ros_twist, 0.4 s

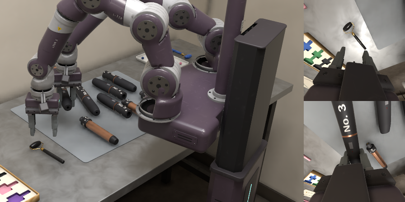R 448 123 941, 1 2 -100, -68 -73 -2, 34. L 381 317 954, 0 0 -100, -84 -54 0, 56. Base. Camera -497 1322 1814, 40 -78 -49, -87 -49 7

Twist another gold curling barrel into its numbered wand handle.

right_twist: {linear: {x: 0.041, y: -0.016, z: -0.088}, angular: {x: -0.05, y: 0.04, z: -0.07}}
right_gripper: {position: 0.000}
left_twist: {linear: {x: -0.001, y: 0.000, z: 0.000}, angular: {x: 0.00, y: 0.00, z: 0.00}}
left_gripper: {position: 0.056}
cmd_vel: {linear: {x: 0.000, y: 0.000}, angular: {z: 0.000}}
